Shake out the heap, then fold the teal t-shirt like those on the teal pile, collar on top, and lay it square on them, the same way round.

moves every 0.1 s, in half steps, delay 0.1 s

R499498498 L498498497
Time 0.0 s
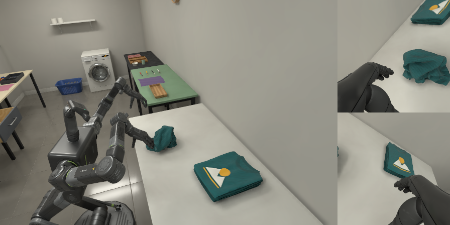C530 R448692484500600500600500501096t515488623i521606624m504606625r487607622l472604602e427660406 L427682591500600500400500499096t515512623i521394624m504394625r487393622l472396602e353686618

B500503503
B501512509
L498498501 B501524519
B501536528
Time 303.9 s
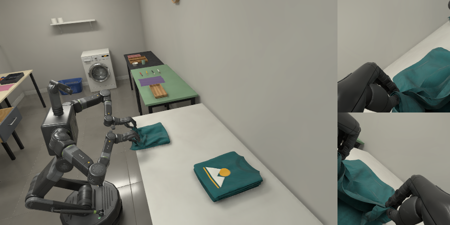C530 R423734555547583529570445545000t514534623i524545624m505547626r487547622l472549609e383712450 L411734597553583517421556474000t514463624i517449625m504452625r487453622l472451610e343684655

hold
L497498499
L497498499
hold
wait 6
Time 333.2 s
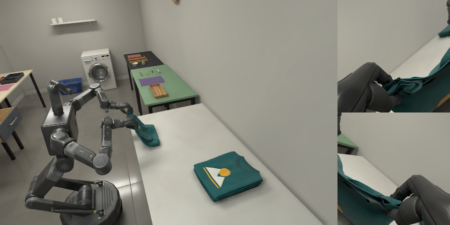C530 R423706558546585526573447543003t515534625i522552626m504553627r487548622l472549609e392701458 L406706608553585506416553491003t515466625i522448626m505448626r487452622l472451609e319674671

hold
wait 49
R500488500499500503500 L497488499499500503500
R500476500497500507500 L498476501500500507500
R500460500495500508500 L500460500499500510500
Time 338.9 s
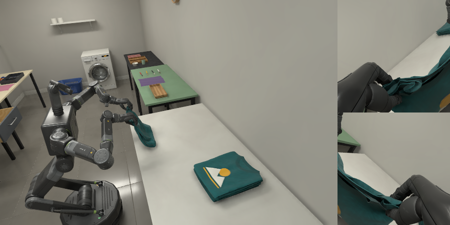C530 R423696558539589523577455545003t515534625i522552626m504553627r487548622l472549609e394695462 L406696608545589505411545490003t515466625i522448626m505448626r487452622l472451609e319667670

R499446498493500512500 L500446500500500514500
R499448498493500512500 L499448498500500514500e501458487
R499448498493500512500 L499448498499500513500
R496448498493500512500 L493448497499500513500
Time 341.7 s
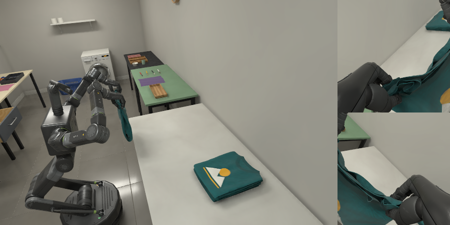C530 R406658552515598509585482549003t515534625i522552626m504553627r487548622l472549609e393655469 L389658603517598502402518489003t515466625i522448626m505448626r487452621l472451609e316642662

hold
hold
hold
hold
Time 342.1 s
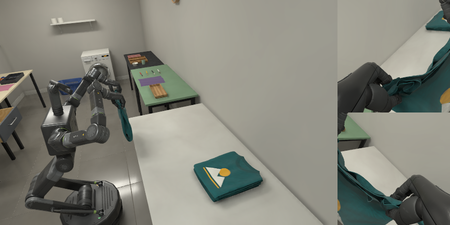C530 R406658552515598509585482549003t515534625i522552626m504553627r487548622l472549609e393655469 L389658603517598502402518489003t515466625i522448626m505448626r487452621l472451609e316642662

hold
hold
hold
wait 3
B500498500
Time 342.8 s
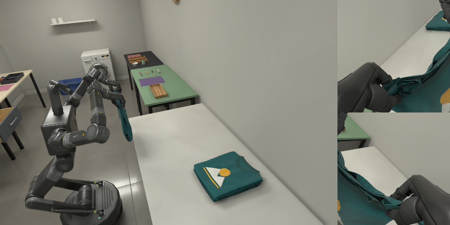C530 R406658552515598509585482549003t515534625i522552626m504553627r487548622l472549609e393655469 L389658603517598502402518489003t515466625i522448626m505448626r487452621l472451609e316642662

B502494500
B505486501
B508478501
B511471501
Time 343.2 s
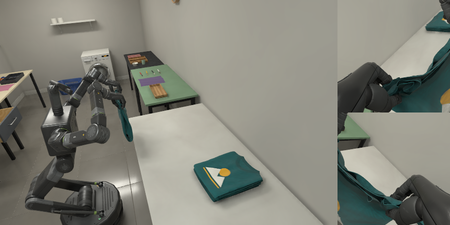C530 R408658550516598508585482550003t515534625i522552626m504553627r487548622l472549609e395655467 L391658601518598502402518489003t515466625i522448626m505448626r487452621l472451609e318642660

B514464501
B516458502
B517452502
B519448502
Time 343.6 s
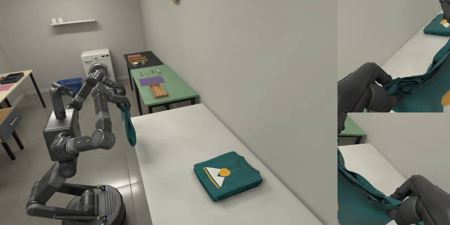C530 R419658536515598509585482550003t515534625i522552626m504553627r487548622l472549609e405655455 L402658587517598502402518489003t515466625i522448626m505448626r487452621l472451609e327641647

B521443502
B523438502
B524435502
B525434503
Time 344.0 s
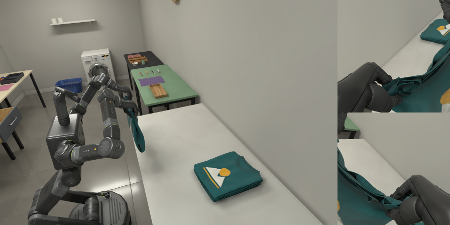C530 R435658517515598509585482550003t515534625i522552626m504553627r487548622l472549609e421655436 L418658567518598502402518488003t515466625i522448626m505448626r487452621l472451609e342642628

B525432503
B525432503
B525431502
B525432503
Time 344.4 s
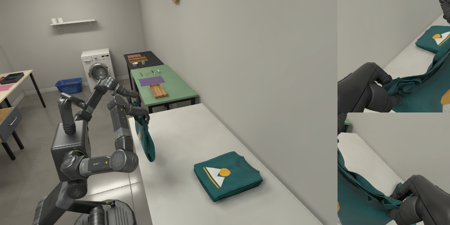C530 R455658494515598509584482551003t515534625i522552626m504552627r487548622l472549609e441655413 L437658544517598502402518487003t515466625i522448626m505448626r487452621l472451609e360642604

B525434503
B524437503
B522440502
B521444502
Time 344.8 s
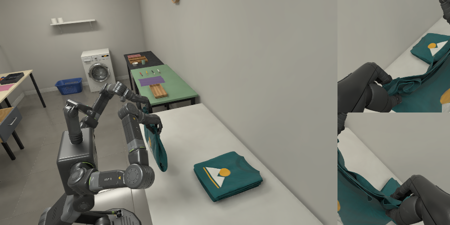C530 R474659471515598509584482552003t515534625i522552626m504552627r487548622l472549609e461655391 L456658522517598503402517487003t515466625i522448626m505448626r487452621l472451609e378642582

B519449502
B517454502
B514460501
L495498503 B512467501
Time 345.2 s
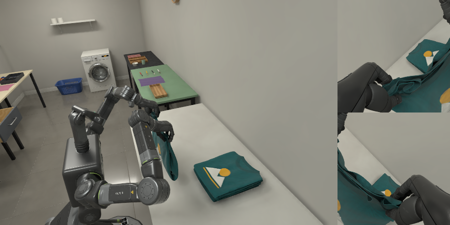C530 R488658455515598509583482552003t515534625i522552626m504552627r487548622l472549609e476655373 L470658505517598503403517486003t515466625i522448626m505448626r487452621l472451609e393642564

B510474501
B507481501
B504489500
hold
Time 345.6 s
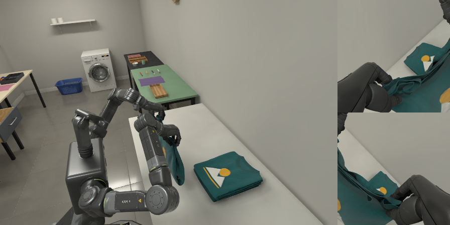C530 R495659447515598510583482552003t515534625i522552626m504552627r487548622l472549609e485655364 L477658497517598503403517486003t515466625i522448626m505448626r487452621l472451609e400642554

hold
hold
hold
hold
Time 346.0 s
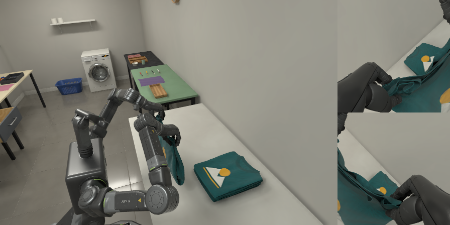C530 R495658447515598509583482552003t515534625i522552626m504552627r487548622l472549609e485655363 L476658497518598503403518486003t515466625i522448626m505448626r487452621l472451609e401642553

hold
hold
hold
hold
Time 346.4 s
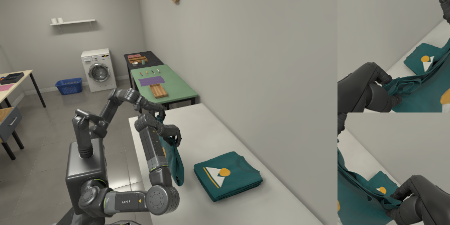C530 R495658447515598509583482552003t515534625i522552626m504552627r487548622l472549609e485655363 L477658497517598503403517486003t515466625i522448626m505448626r487452621l472451609e401642553

R497498499 L497498499
hold
hold
B503498500
B512492500
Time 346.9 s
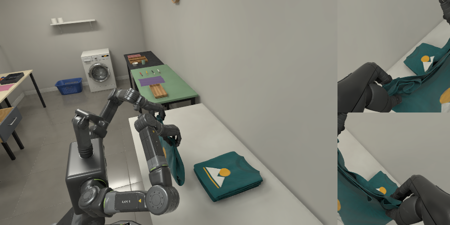C530 R495659447515598509583482552003t515534625i522552626m504552627r487548622l472549609e485655363 L477658497517598503403518486003t515466625i522448626m505448626r487452621l472451609e402642553

B524485501
B536477501
B545471501
B550468501
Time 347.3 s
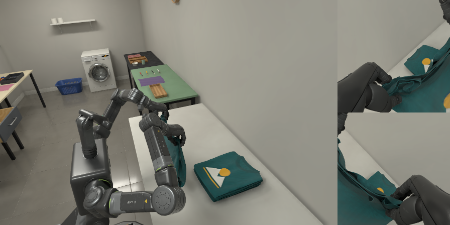C530 R504658445516598509583482553003t515534625i522552626m504552627r487548622l472549609e496655361 L485658495518598503403518486003t515466625i522448626m505448626r487452621l472451609e412642551

B553466501
B552466501
B547470501
B541474501
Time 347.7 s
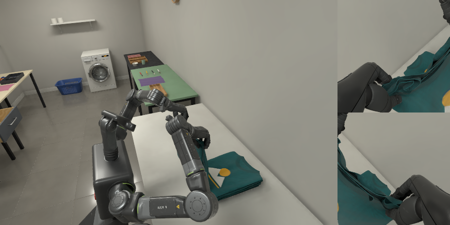C530 R532659439515598509583482553003t515534625i522552626m504552627r487548622l472549609e521655356 L513659489517598503403517486003t515466625i522448626m505448626r487452621l472451609e437642546

B531480500
B520486500
B509494500
hold
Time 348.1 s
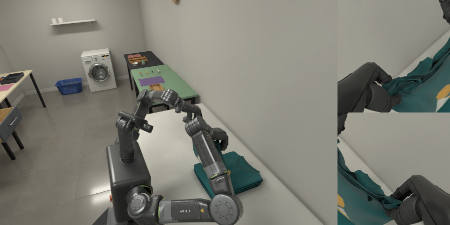C530 R548659436515598510583483553003t515534625i522552626m504552627r487548622l472549609e538655352 L530659485517599503403517485003t515466625i522448626m505448626r487452621l472451609e452642542

hold
hold
hold
hold
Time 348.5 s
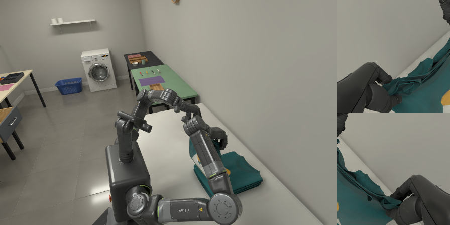C530 R546658436515598509583482553003t515534625i522552626m504552627r487548622l472549609e538655353 L528658486518598503403518485003t515466625i522448626m505448626r487452621l472451609e453642542

hold
hold
hold
hold
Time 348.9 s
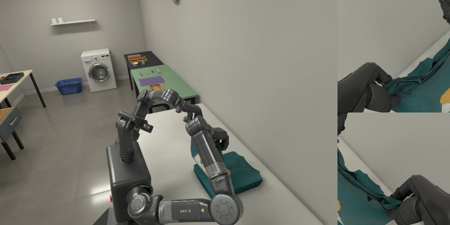C530 R548659436515598509583482553003t515534625i522552626m504552627r487548622l472549609e538655353 L529659486517598503403517485003t515466625i522448626m505448626r487452621l472451609e453642542

hold
hold
hold
hold
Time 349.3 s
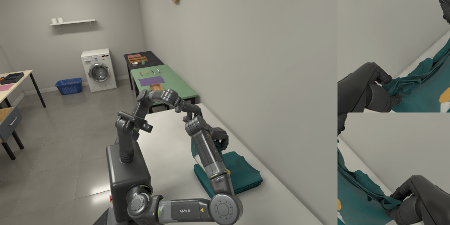C530 R548658436515598509583482553003t515534625i522552626m504552627r487548622l472549609e538655353 L529658486517598503403518485003t515466625i522448626m505448626r487452621l472451609e453642542

hold
hold
hold
hold
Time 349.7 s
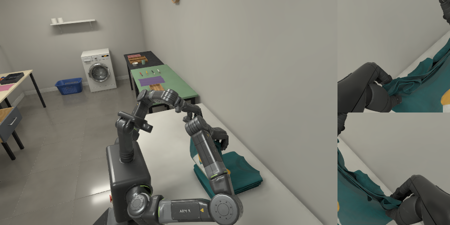C530 R548659436515598509583482553003t515534625i522552626m504552627r487548622l472549609e538655353 L529658486517598503403518485003t515466625i522448626m505448626r487452621l472451609e453642542

hold
hold
hold
hold
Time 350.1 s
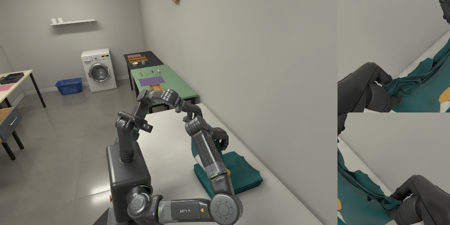C530 R548659436515598509583482553003t515534625i522552626m504552627r487548622l472549609e538655353 L529658486517598503403518485003t515466625i522448626m505448626r487452621l472451609e453642542

hold
hold
hold
hold
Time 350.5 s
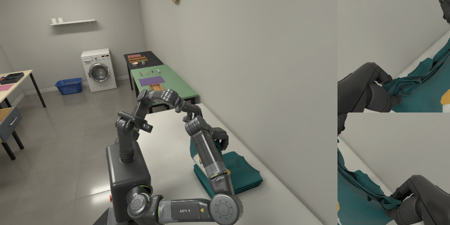C530 R548659436515598509583482553003t515534625i522552626m504552627r487548622l472549609e538655353 L529658486517598503403518485003t515466625i522448626m505448626r487452621l472451609e453642542

hold
hold
hold
R494498499 L493498497
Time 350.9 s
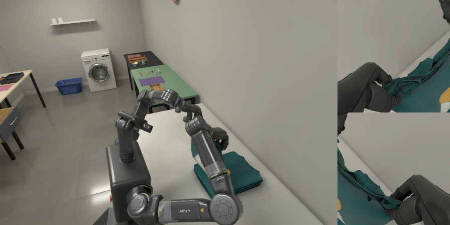C530 R548659436515598509583482553003t515534625i522552626m504552627r487548622l472549609e538655353 L529658486517598503403518485003t515466625i522448626m505448626r487452621l472451609e453642542

R491500497498500501500 L491500497
R487502494 L487502494499500503500
R484504494499500503500e494492487 L484504494
R484506494498500504500e491486487 L483506492500500504500
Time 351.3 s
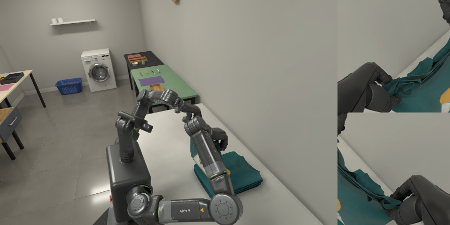C530 R547659436515599509583483553003t515534625i522552626m504552627r487548622l472549609e538655352 L528659485517599503403517485003t515466625i522448626m505448626r487452621l472451609e453642542

R486508493498500504500e490486485 L484508494500500504500
R487508494498498504500 L485510495500498504500
R487510494498498504500 L485510495499498506500
R488512496498500504500 L488512496
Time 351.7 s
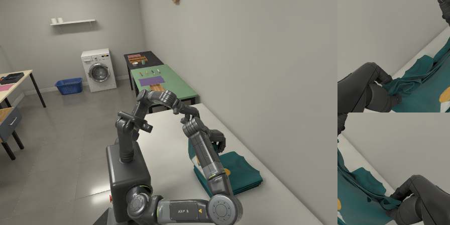C530 R544661435512599508583486553003t515534625i522552626m504552627r487548622l472549609e537653350 L525661484514599503402514485003t515466625i522448626m505448626r487452621l472451609e453642542

R491514497496500505500 L491512497499500506500
R494514499496500505500t504535484 L493514497499500506500
R497514499496498505500 L498516497499500506500
R500516500498500504500 L502516499500500504500
